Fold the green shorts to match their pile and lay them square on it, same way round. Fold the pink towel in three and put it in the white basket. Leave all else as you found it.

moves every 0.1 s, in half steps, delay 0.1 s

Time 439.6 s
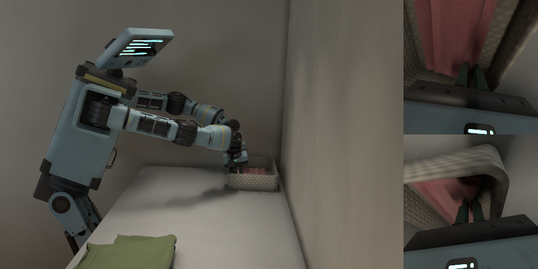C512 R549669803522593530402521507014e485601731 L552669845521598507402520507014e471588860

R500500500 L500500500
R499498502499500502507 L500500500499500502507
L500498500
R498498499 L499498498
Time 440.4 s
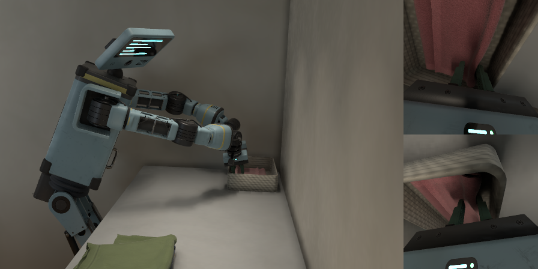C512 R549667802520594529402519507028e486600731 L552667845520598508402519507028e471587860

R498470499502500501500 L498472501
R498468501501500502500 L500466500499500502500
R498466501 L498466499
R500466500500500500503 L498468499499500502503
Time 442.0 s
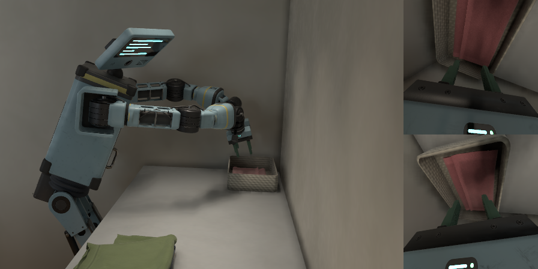C512 R556638802530591529405529507050e489584727 L559638844529595507405529507050e470571863

R513476499501500498500 L515474500
R504492501501500498500
hold
hold
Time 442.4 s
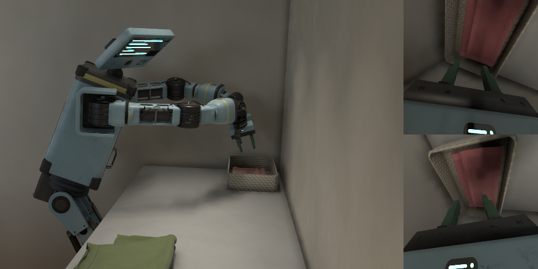C512 R558633802532590529405531507050e489582728 L561634844531595507405531507050e471570862

hold
B496497499
B489492497
B482486495
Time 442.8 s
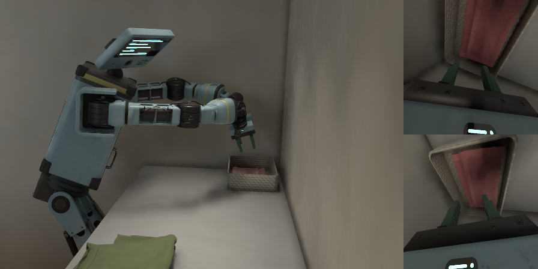C512 R557634800532590528405531507050e487582726 L560634843531595506405531507050e469570860

B475480494
B468475492
B462472491
B458469490
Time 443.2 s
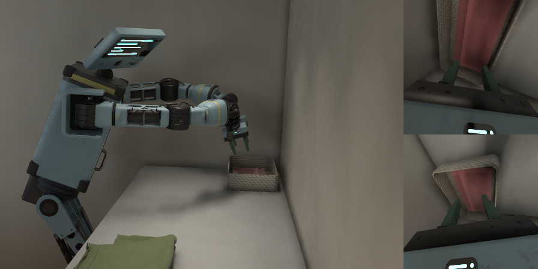C512 R546634784532590528405531510050e475582713 L550634827531595506405531510050e460570847

B454466489
B453465488
B452464488
B453464488
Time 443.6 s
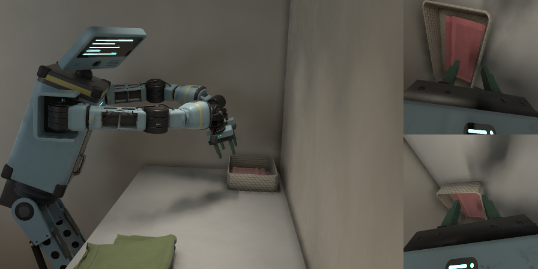C512 R528633761534590527406531513050e455582692 L533633804532595505406531513050e444570827

B455466488
B458469489
B462471490
B467475492
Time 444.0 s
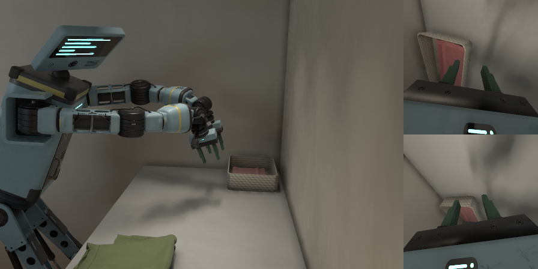C512 R509633739535590526406531516050e435582674 L516633781532595504406531516050e429570809

B473480493
B480485495
B487490497
hold
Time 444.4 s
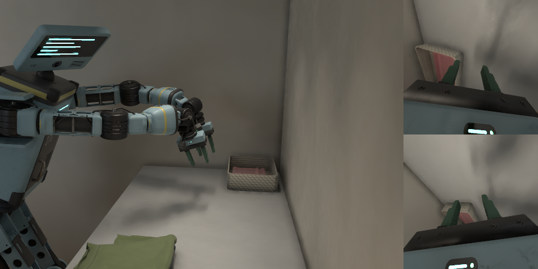C512 R502633731535590525407531517050e426582665 L509633773532595503407531517050e422570800

hold
hold
hold
hold
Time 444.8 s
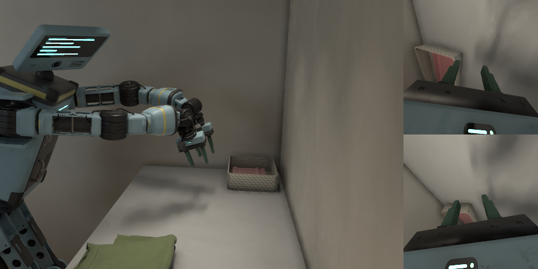C512 R502634731535590525407531517050e426582665 L510634773532595503407531517050e422570800

hold
hold
hold
hold
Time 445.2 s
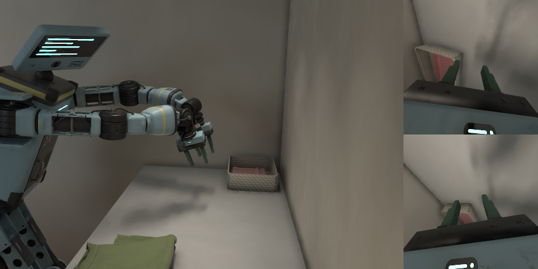C512 R502633731535590525407531517050e426582665 L510634773532595503407531517050e421570800

hold
hold
hold
hold
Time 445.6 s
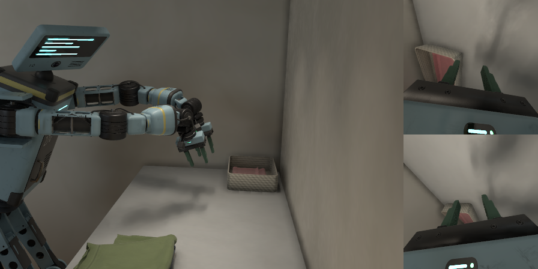C512 R502633731535590525407531517050e425582665 L510633773532595503407531517050e421570800

hold
hold
hold
hold
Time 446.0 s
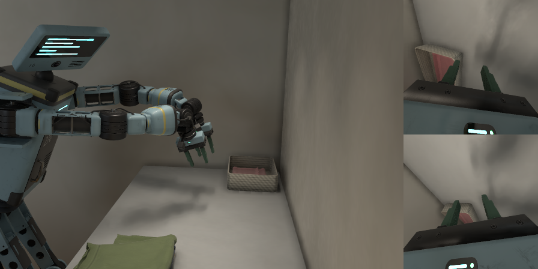C512 R502633731535590525407531517050e425582665 L510633773532595503407531517050e421570800

done
